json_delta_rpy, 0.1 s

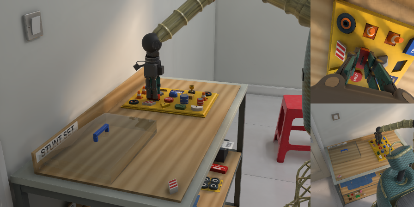R 808 -243 854, 0 0 -100, -7 -100 0, 23. Camera 295 1398 1512, 27 -88 -38, -96 -28 -3

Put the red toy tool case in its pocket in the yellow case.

{"arm": {"position": {"x": 0.1, "y": 0.1, "z": -2.2}, "grip": 0.13}}
